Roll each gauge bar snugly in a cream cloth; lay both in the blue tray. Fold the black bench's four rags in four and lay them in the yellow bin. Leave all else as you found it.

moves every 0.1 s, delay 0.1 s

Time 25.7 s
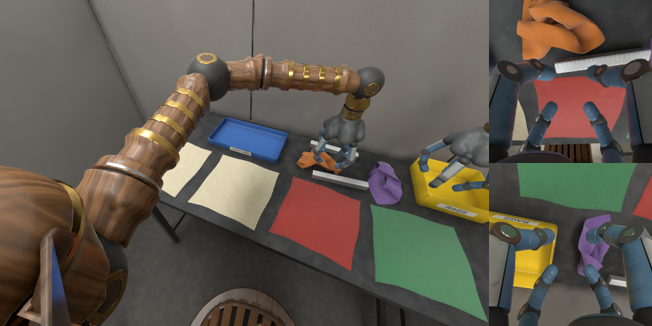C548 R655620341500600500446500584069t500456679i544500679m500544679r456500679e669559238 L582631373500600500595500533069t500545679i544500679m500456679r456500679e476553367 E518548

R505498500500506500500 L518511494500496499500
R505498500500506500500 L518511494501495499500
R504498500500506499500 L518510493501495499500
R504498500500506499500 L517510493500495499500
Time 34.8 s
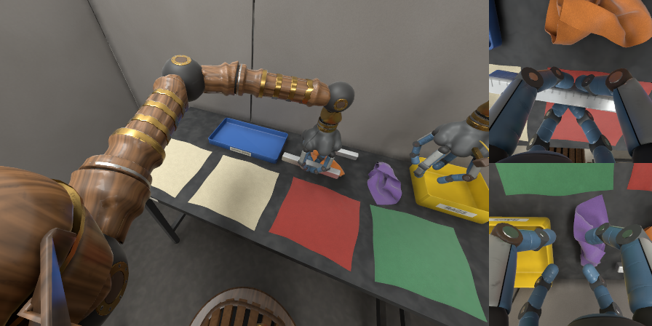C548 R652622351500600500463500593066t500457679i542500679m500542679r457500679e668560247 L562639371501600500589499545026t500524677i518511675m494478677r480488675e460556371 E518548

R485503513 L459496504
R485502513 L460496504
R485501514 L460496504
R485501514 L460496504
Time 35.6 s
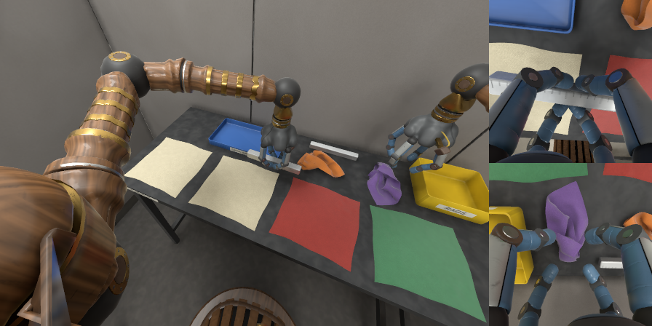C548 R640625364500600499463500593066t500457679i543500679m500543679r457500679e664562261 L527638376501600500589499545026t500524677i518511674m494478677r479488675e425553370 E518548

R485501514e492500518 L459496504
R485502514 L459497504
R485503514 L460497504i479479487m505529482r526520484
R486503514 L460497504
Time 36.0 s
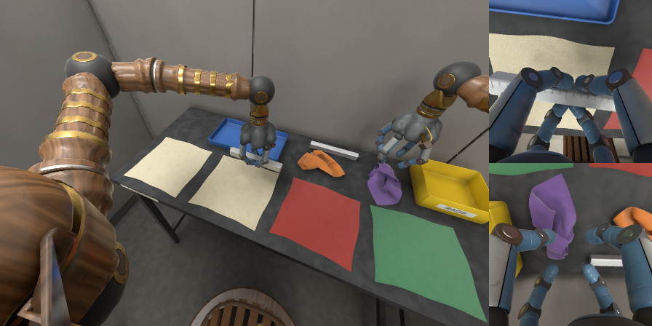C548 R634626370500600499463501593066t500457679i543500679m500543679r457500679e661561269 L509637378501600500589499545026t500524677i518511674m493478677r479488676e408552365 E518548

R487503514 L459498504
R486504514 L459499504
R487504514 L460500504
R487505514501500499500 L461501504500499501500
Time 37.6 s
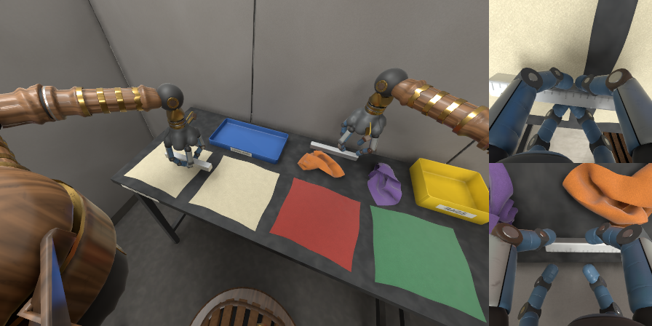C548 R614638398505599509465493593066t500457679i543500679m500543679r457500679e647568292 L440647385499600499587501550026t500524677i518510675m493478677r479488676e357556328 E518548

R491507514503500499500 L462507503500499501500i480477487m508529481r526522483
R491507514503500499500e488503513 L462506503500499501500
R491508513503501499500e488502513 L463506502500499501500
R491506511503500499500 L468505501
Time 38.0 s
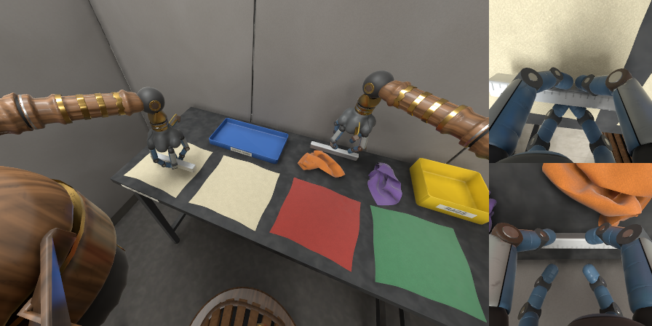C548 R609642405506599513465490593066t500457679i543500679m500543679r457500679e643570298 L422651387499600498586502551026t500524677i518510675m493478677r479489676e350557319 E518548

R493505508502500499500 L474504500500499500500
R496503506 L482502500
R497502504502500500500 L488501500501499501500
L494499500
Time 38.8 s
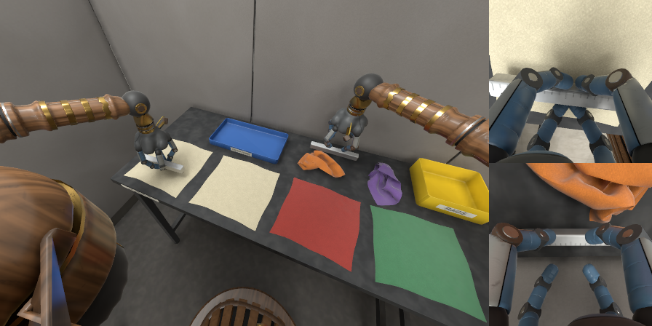C548 R606644410507599516465488593066t500457679i543500679m500543679r457500679e639571301 L411654389498600499585502553026t500524677i518510675m493478677r479489676e346558312 E518548

Lt499480489i481476488m509529481r526523483
hold
R502499497 L502497498
R503499497 L503498498t499481489
Lt499481489m509528482
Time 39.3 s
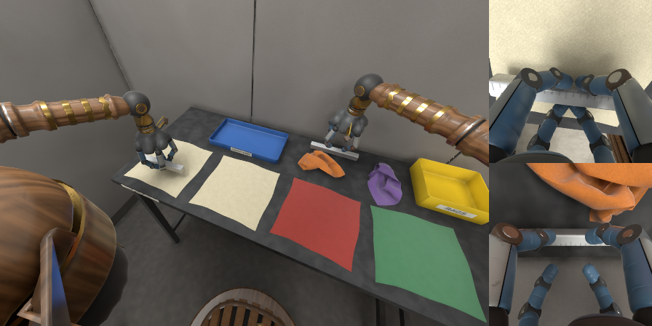C548 R607644410508599516465488593066t500457679i543500679m500543679r457500679e639571301 L411654388498600499585502553026t500524678i518510675m493478677r479489676e346558312 E518548

hold
Lt499481489i482476488r525523483
Lt499482490i482476489m510527483r525523484
R501500499 Lt499482490
R501502499 L501498499t499482490
R501505499 L501500499t499482489
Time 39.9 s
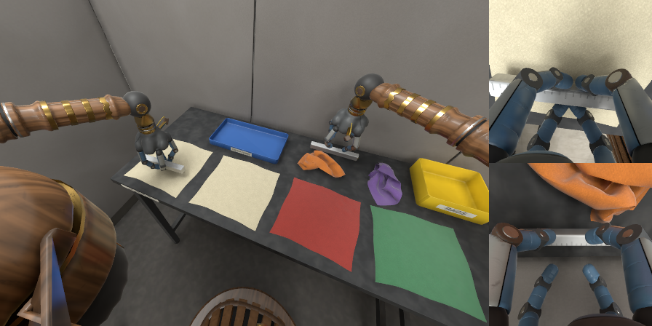C548 R607644410508599515465488593066t500457679i543500679m500543679r457500679e640571301 L411654388498600499585502553027t500524678i518510675m493478677r479489676e346558312 E518548

R501508500 L500501498t499482489r524524484
R501511501 L500502498500500500500t499482490i483476489
R502512501 L501502499t499482490i482476489r525524484
R502512501 L501503499t499481489m510528482
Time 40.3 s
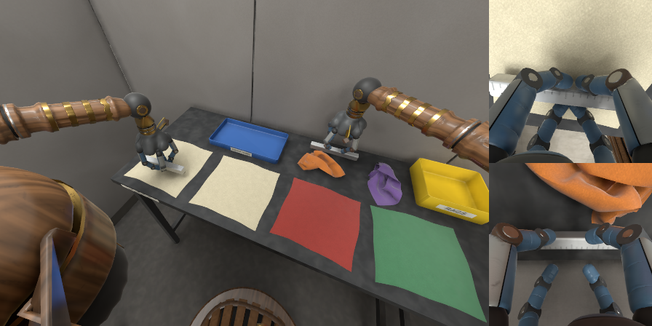C548 R607648411507599515465488593066t500457679i543500679m500543679r457500679e639574301 L411656388498600499585502553027t500524678i518510675m493478677r479489676e346559312 E518548

R502512501 L501502499t499481489
R502512501 L501502499t499482489
R502512501e495505504 L501502499t498482490m510527483
R502512501 L501502498t498482490
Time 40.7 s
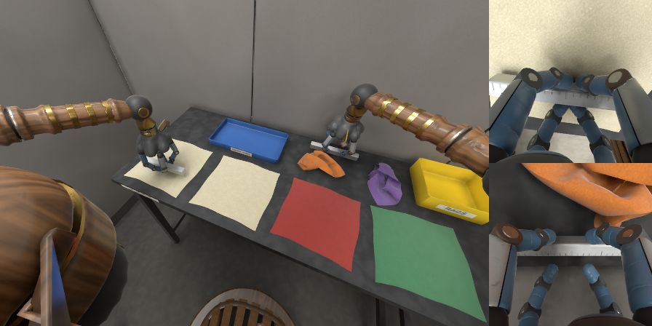C548 R608654412507599515465488593066t500457679i543500679m500543679r457500679e638577302 L411658388498600499585502552027t500524678i518510675m493478677r479489676e347560312 E518548

R501509501 L500502498t498482490
R501507500 L500501499t498482489m511527482
R501505499 L500500499t498482489
R501503499 Lt498482490i483476489
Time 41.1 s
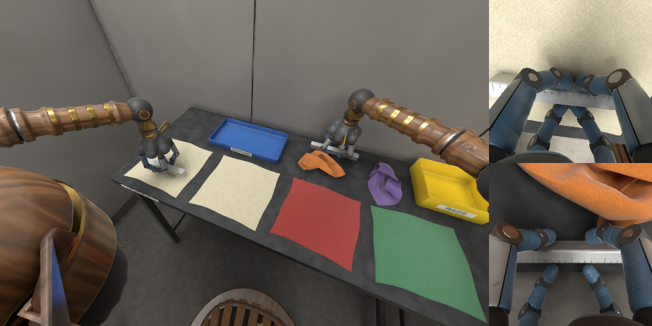C548 R608659413508599515465488593066t500457679i543500679m500543679r457500679e637579303 L411660388498600499585502553027t500524678i518510675m493478677r479489676e347561313 E518548

Lt498481490
Lt498481489i482476488m511528482
Lt498481489i482476489
L501498499t498481489i483476489m511527483
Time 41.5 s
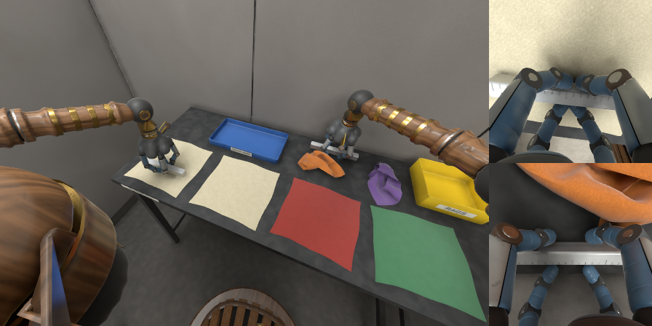C548 R608659413508599515465488593066t500457679i543500679m500543679r457500679e637579303 L411660388498600499585502552027t500524678i518510675m493478677r479489676e347561313 E518548

Rt500505500i495500500m500495500r505500500 L501499499t499489494i488487494m504517491r517513491
Rt500511500i490500500m500490500r510500500 Lt500498499i498497499m501503499r503503499
Rt500513500i488500500m500488500r512500500 Lt500501500i501500500m500499500r499500500
Rt500512500i488500500m500487500r513500500 Lt500502500i502499500m501499500r499501500
Rt500501499i498500499m500498499r502500499 Li503499500m501499499r499501499
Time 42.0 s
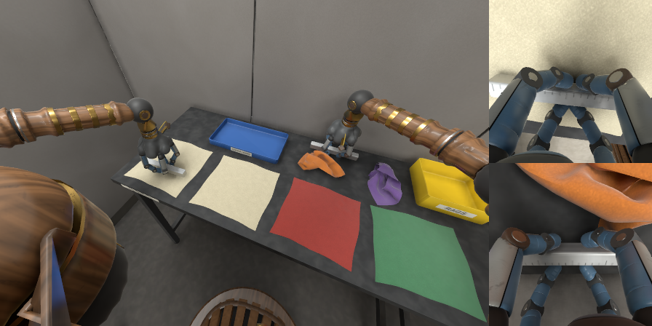C548 R608659413508599515465488593045t500468679i533500679m500533679r467500679e637579303 L411660388498600499585502553030t500525678i519511675m492476678r477487677e347561313 E518548

Rt500504496i492500495m500492495r508499495 Lt500502499i503499500m501498499r498502499
Rt500509493i486501491m501485490r515499490 Lt500508500i511496502m503492500r491504501
Rt500511494i484501491m501484491r517499491 Lt500515500i520495503m505483501r483509502
Ri487503493m502487493r514498493 Lt500513501i520491503m506485502r482511503
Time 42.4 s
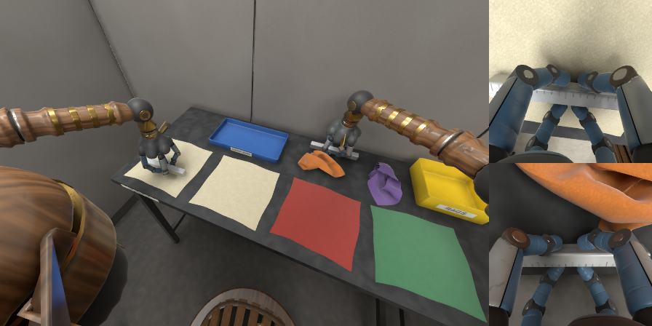C548 R608660413507599515465488593038t500471677i528497676m497528676r472503676e637579303 L411660388498600499585502552047t500534678i530507677m495468677r468492677e346561313 E518548

Ri489504495m504489495r512496495 Li512493502r489507502
Rm504489495r511494495 Lr496503501
Ri490505496 Lm501499500r500501500
hold
Lm501500500
Rt500510495i490506495m505489495r511492494
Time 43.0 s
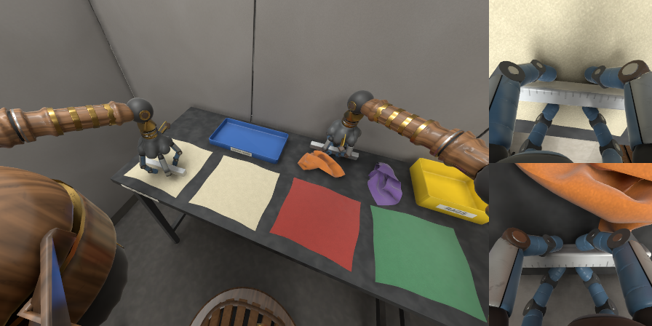C548 R608660413507599515465488593037t500471677i527497676m497528676r472503676e637579303 L411660388498600499585502553064t500542679i542501678m499458678r458499679e346561313 E518548

hold
hold
Ri489507495m506489495r511491495
hold
hold
Ri489508495r511490495
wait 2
Ri489509495m507490496r512489495
hold
R500498499
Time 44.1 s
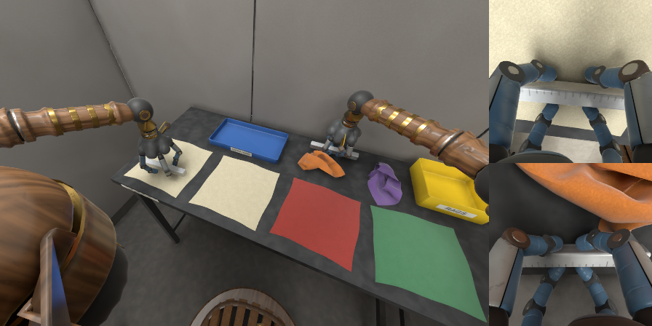C548 R608660413507599515465488593037t500471677i527497676m497528676r472502676e637579303 L411660388498600499585502553064t500542679i542501678m500458679r458499679e346561313 E518548

Rt500511495i489510495m508489495r512488494
hold
hold
R500490498 L500498499
R500482497 L500496499
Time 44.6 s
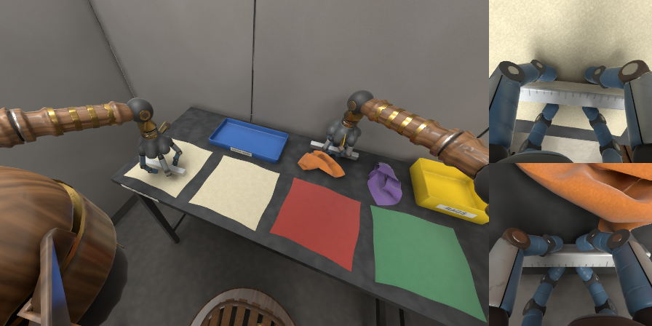C548 R608660413507599515465488593037t500471677i527497676m497528676r472502677e637579303 L411660388498600499585502552064t500542679i542501678m500458679r458499679e346561313 E518548

R499474496 L500493498
R497468495e500484502 L501492498
R492466491498500501500i489511494m509489495r512487494e499482502 L501492498
R487468487497500501500e498485503 L500491498
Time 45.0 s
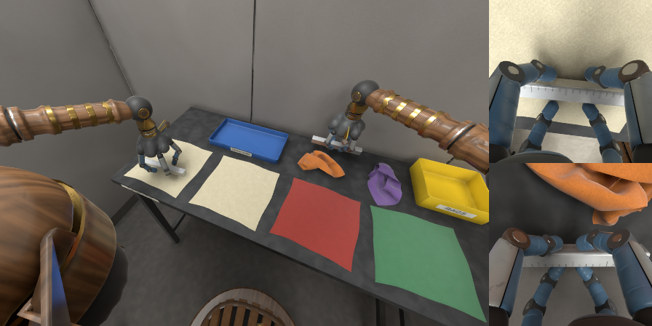C548 R607648411508599515465488593037t500471677i527498676m497528676r472502677e638575302 L411658388498600499585502552064t500542679i542501678m500458679r458499679e346560312 E518548

R480475482495500502500e496488505 L500491499
R476481480494500503500e496491504 L501491499
R473485479493500503500m510489494e494495505 L501491499
R473486479493500503500e492496508 L500491499
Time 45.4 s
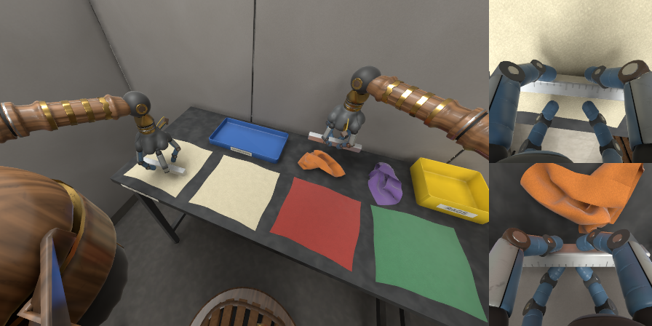C548 R596637402504600507466495594037t500471677i527498676m497528676r472502677e638567303 L411653388498600499585502553064t500542679i542501678m500458679r458499679e346557312 E518548

R471488480494499503500e492497508 L500491498
R469493480495499503500e492500508 L501491498
R468496481t499511494i489512494m511489495e493501507 L501490499
R467499482e493502507 L501491499
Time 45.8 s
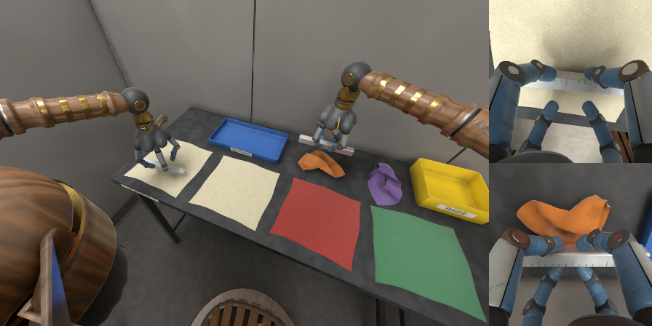C548 R584635395500600500465500594037t500471677i527498676m497528676r472502677e636567304 L411651388498600499585502553064t500542679i542501678m500458679r458499679e346556311 E518548

R467500484e492502508 L501491498
R466501484e490503509 L502491498
R466502484e489503510 L502492499
R467502484t499511494m512489494 L502492499
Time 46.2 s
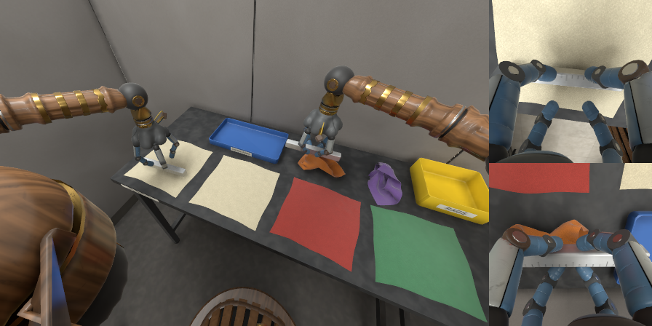C548 R568636388501600500465500594037t500471677i527498676m498528677r472502677e634567306 L412647388498600499585502553064t500542679i542501678m500458679r458499679e346554311 E518548

R467502485 L503491499
R467502484 L503490499
R467502484 L503491499
R467501485e484501512 L503492499
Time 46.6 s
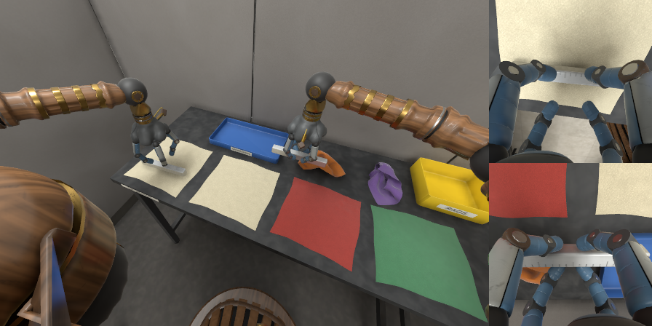C548 R554638382500600500465500594037t500471677i527498676m498528677r472502677e630568310 L413643388498600499585502552064t500542679i542501678m500458679r458499679e347552311 E518548

R466501485e485500511 L504492499
R467502484e484502511 L504492499
R467502484e482504512 L504492499
R467500484e481504512 L504491500
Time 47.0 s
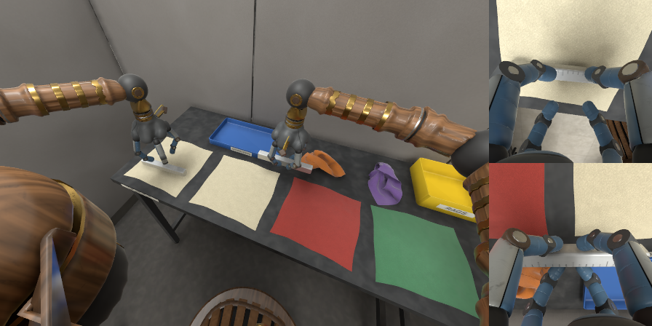C548 R536640375501600500465500594037t500471677i527498676m498528677r472502677e622570315 L414640388498600499585502553064t500542679i542501678m500458679r458499679e348550312 E518548

R467502484e480506512 L505493499
R466501485e478502513 L505492499
R467502484e478503512 L505492499
R467501484e479503511 L505492499
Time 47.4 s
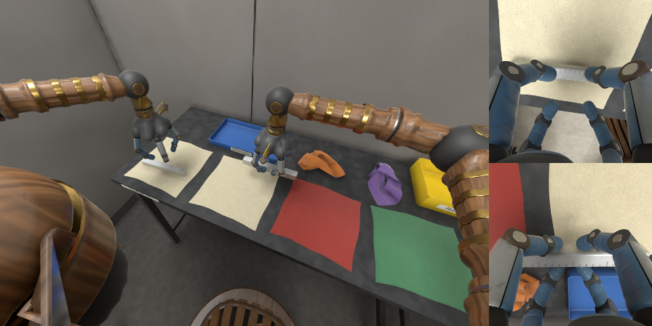C548 R521642369501600500465500594037t500471677i527498676m498528677r472502677e614571321 L416638388498600499585502553064t500542679i542501678m500458679r458499679e349548313 E518548

R467501484e475503512 L505491500
R467503484e474504512 L505493499
R467502485e474504511 L504491500
R468505484e474507510 L504493499
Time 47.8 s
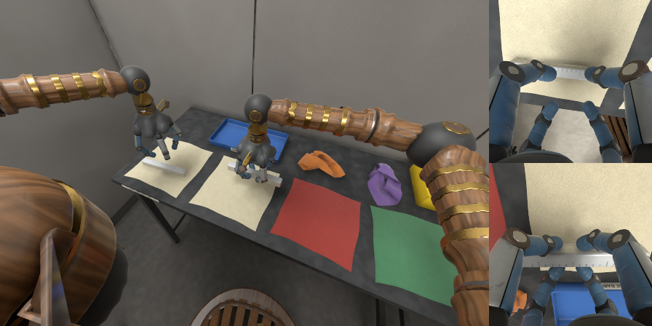C548 R508643363501600500465500594037t500471677i527498676m498528677r472502677e606572324 L418635389498600499585502552064t500542679i542501678m500458679r458499679e349546314 E518548

R468507485e475506509 L505492499
R470511485e473507509 L505493499
R475511487e477507507 L504493499
R480509489 L503493499
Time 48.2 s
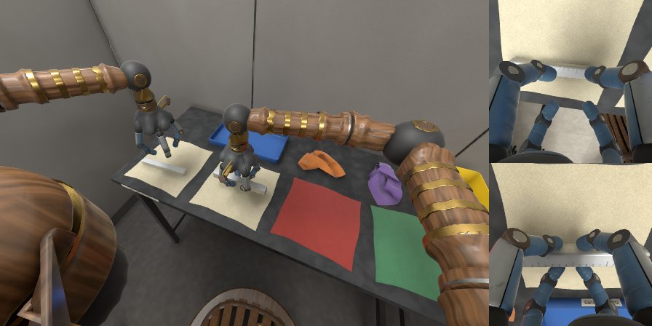C548 R493648357501600500465500594037t500471677i527498676m498528677r472502677e593574329 L420631389498600499585502553064t500542679i542501678m500458679r458499679e351545314 E518548

R486506492 L503495499
R491504494 L503497499
R496501497
hold
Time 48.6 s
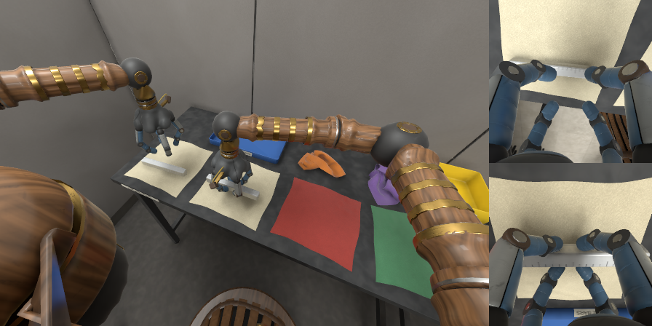C548 R488651355500600500465500594037t500471677i527498676m498528677r472502677e589577330 L421630389498600499585502553064t500542679i542501678m500458679r458499679e351544315 E518548

hold
R501500498
R501502498
R501505499
R500507499
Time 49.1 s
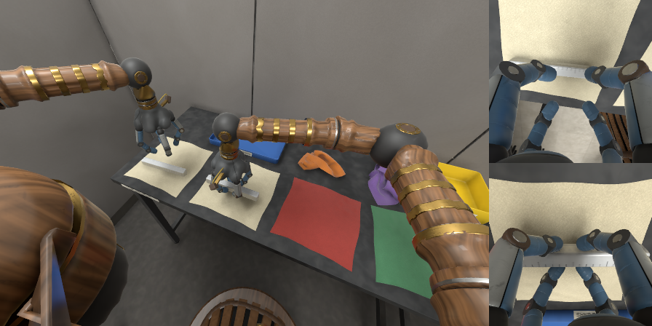C548 R488652355500600500465500594037t500471677i527498676m498528677r472502677e590577330 L421630389498600499585502553064t500542679i542501678m500458679r458499679e351544315 E518548

R500508498
R501509498
R501508499
R501505499
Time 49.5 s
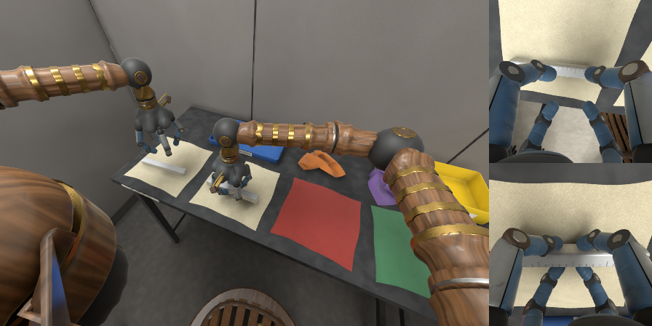C548 R488657355500600500465500594037t500471677i527498676m498528677r472502677e589580330 L421630389498600499585502553064t500542679i542501678m500458679r458499679e351544315 E518548

R501503499e499501500
R501502499e499500500
Re499500500
hold
